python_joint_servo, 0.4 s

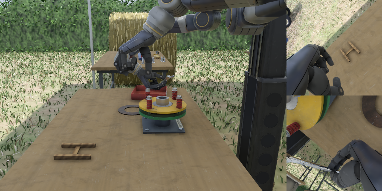R joints 41 80 -116 77 121 -104 31, 281 -205 150, -100 -1 1, -1 12 -99, 1, tips 9 37 122, 20 50 124, 4 55 125, -9 38 59, -21 38 55. L joints 84 103 -87 122 82 -54 35, 427 271 273, 0 0 -100, -99 17 0, 17, tips 17 -24 107, 17 -70 108, 6 -43 74, -10 -40 66, -22 -39 60. Torso joints 641. Base. Camera 421 985 424, -3 -96 -28, -100 3 -1
right.servo_j([0.714, 1.394, -2.022, 1.342, 2.104, -1.816, 0.547])
right.gripper.move(0.001)
right.move_thumb(0.009, 0.037, 0.122)
right.move_index(0.020, 0.050, 0.124)
right.move_middle(0.004, 0.055, 0.125)
right.move_ring(-0.009, 0.038, 0.059)
right.move_little(-0.021, 0.038, 0.055)
left.servo_j([1.469, 1.789, -1.511, 2.126, 1.436, -0.947, 0.609])
left.gripper.move(0.017)
left.move_thumb(0.017, -0.024, 0.107)
left.move_index(0.017, -0.070, 0.108)
left.move_middle(0.006, -0.043, 0.074)
left.move_ring(-0.010, -0.040, 0.066)
left.move_little(-0.022, -0.039, 0.060)
torso.move(0.641)
base.move(0.000, 0.000, 0.000)

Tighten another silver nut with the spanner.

right.servo_j([0.594, 1.463, -2.073, 1.389, 2.040, -1.797, 0.775])
right.gripper.move(0.000)
right.move_thumb(0.010, 0.043, 0.120)
right.move_index(0.020, 0.041, 0.120)
right.move_middle(0.004, 0.054, 0.125)
right.move_ring(-0.010, 0.038, 0.059)
right.move_little(-0.020, 0.038, 0.055)
left.servo_j([1.468, 1.788, -1.514, 2.127, 1.432, -0.945, 0.611])
left.move_little(-0.021, -0.039, 0.060)
torso.move(0.642)
